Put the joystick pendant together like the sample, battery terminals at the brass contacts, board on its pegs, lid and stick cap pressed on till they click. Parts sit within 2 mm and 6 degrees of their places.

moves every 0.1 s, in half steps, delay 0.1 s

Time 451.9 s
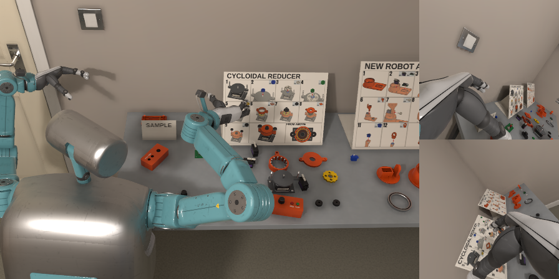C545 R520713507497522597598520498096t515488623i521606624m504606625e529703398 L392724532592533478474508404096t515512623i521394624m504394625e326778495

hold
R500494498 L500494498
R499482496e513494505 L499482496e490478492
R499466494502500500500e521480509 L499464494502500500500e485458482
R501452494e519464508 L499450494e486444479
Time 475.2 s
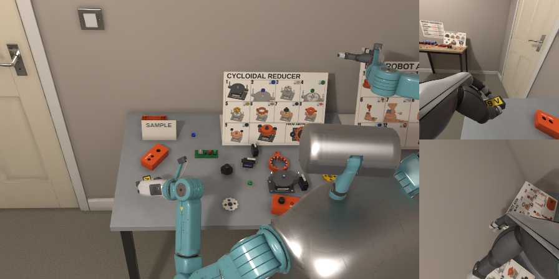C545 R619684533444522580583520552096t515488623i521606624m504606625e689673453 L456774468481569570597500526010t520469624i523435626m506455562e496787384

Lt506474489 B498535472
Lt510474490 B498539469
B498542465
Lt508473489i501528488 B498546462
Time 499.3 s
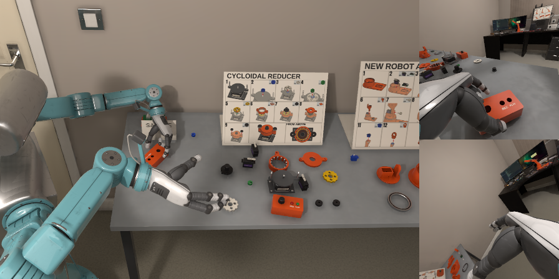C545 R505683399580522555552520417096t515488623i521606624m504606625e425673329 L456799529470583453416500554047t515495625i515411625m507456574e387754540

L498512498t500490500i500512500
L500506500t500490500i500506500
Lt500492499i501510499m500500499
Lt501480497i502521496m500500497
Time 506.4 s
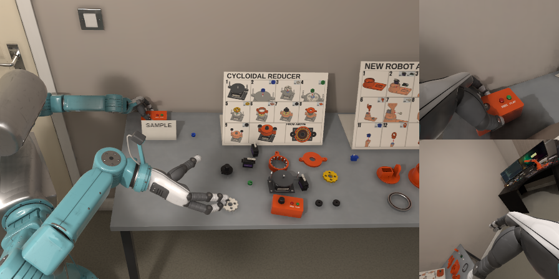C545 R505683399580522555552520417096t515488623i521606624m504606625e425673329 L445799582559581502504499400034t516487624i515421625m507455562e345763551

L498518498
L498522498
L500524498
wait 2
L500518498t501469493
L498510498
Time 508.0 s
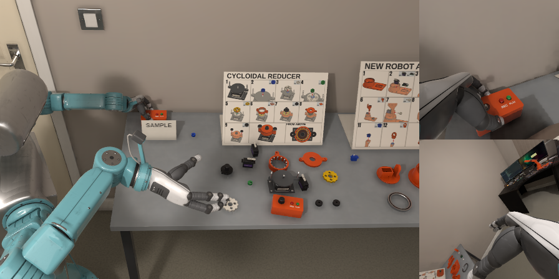C545 R505683399580522555552520417096t515488623i521606624m504606625e425673329 L445797581558581502504499400034t515487624i514421625m507455562e345761552

L500510500t499500500i500501500
Lt500501500i500499500
Lt500501500i500499500
Lt501501500i500498500
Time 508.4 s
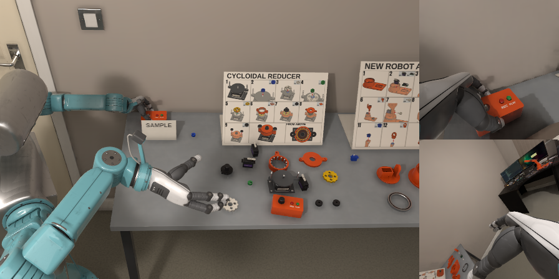C545 R505683399580522555552520417096t515488623i521606624m504606625e425673329 L445798581558581502504499400038t515490624i514419625m507455562e345762551

Lt501502500i500498500
Lt501505500i501493500m500501504
Lt500504500i501495500m500502507
Lt500502500i501497500m500502508
Li500499500m500501507
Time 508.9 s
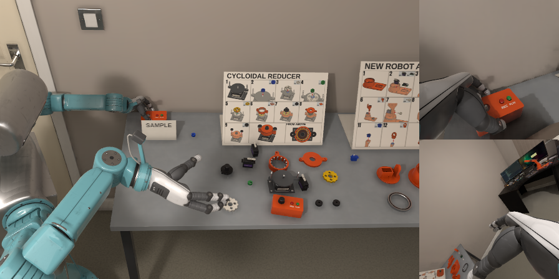C545 R505683399580522555552520417096t515488623i521606624m504606625e425673329 L445798581558581502504499400044t515494624i515413625m507457567e345762551

Li500499500m500499505
L500490500
L500470498m500499502
L501452494500504500500t500495500i500506500
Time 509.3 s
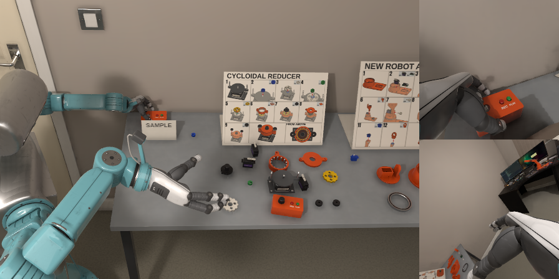C545 R505683399580522555552520417096t515488623i521606624m504606625e425673329 L445797581558581502504499400045t516494624i515413625m507456573e345762552

L505444487498510498500t500489500i500512500
L511436478497518495500t500489500i500512500
L516420467497528495500t500490500i500512500e492464519
L521418451495534493500t499491500i500505500e494464519
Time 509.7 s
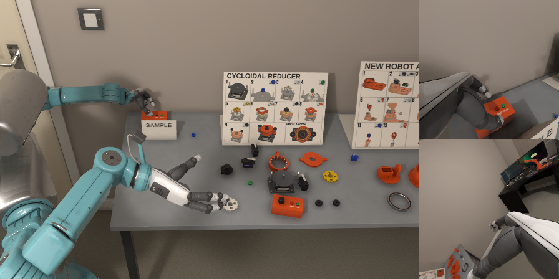C545 R505683399580522555552520417096t515488623i521606624m504606625e425673329 L447784578560580495495498400029t516484625i515424625m507456574e344758554

L529432435495538493500t500497500i500504500e501476513
L533458425495538493500t500496499i501507499
L533480427494538492500t500499500i500502500
L532502429494536492500t500496499i500504499
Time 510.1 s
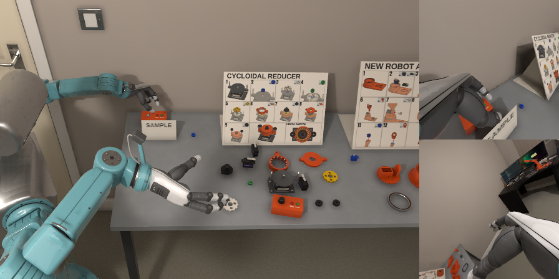C545 R505683399580522555552520417096t515488623i521606624m504606625e425673329 L453772563560577477469496405020t515478624i516431625m507456574e345753556

L535516426494538492500t501487498i501511498m500500498
L539528418494538492500t500499500i500501500m499500500
L540534415496536491500i500495501
L540540411496536491500e528524484
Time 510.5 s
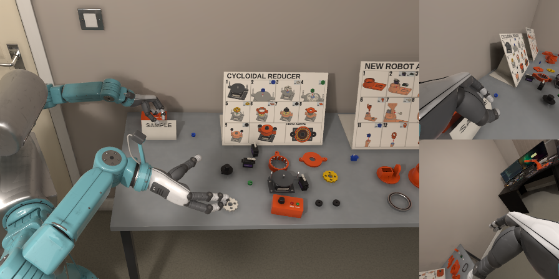C545 R505683399580522555552520417096t515488623i521606624m504606625e425673329 L460776546555572458444494417011t516472623i516436624m506456573e348756555

L541542409495536493500m500500501
L541542409494536492500i499499500
L543542409494536492500
L543542409495536493500
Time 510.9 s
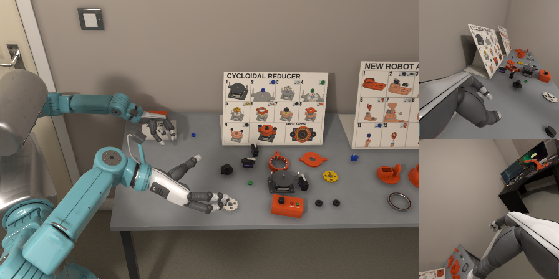C545 R505683399580522555552520417096t515488623i521606624m504606625e425673329 L468784526546568442424495435018t515476624i515430625m506456574e355762551

L543540409495536493500
L540540411495536493500
L540540413495534493500e558508470
L535534424495528493500
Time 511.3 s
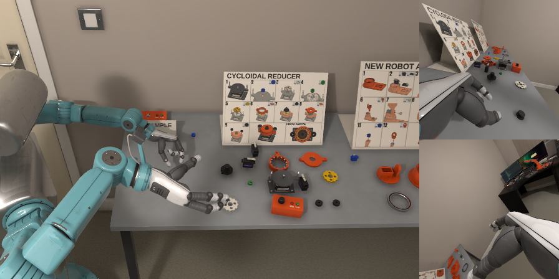C545 R505683399580522555552520417096t515488623i521606624m504606625e425673329 L476793507532563430410498457018t515476624i515430625m506456574e366766544

L527526443497522493500
L516516465499514496500
hold
hold
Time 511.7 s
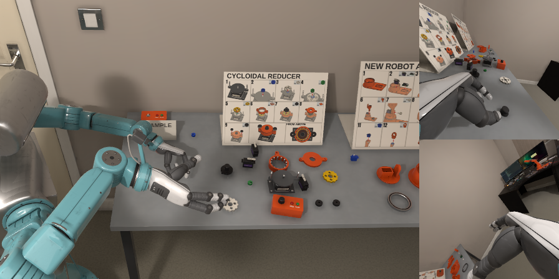C545 R505683399580522555552520417096t515488623i521606624m504606625e425673329 L481797496524561425405500470018t515476624i515430625m506456574e375767539

L500500500
hold
L501502496
L506506483
L512510466
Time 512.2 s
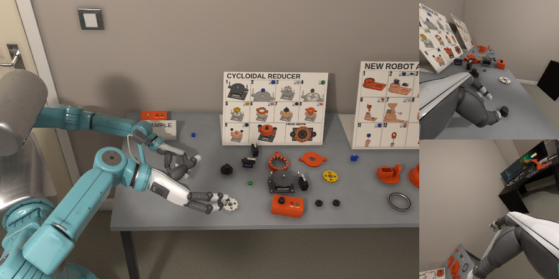C545 R505683399580522555552520417096t515488623i521606624m504606625e425673329 L481797496524561425405500470018t515476624i515430625m506456574e375767538

L515514458
L515518460
L510520474
L505522485t500498500i500502500
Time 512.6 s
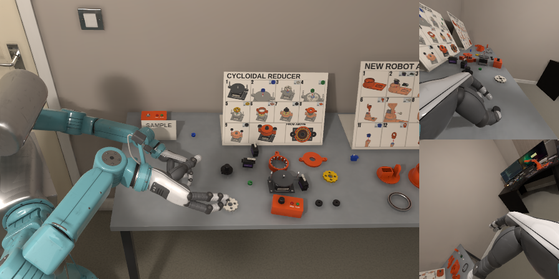C545 R505683399580522555552520417096t515488623i521606624m504606625e425673329 L484800488524561425405500470018t515476624i515430625m506456574e378770534

L502524490t500495500i500504500
L501524494i500504500
Lt500496500i500505500
L500504498t500496500i500505500
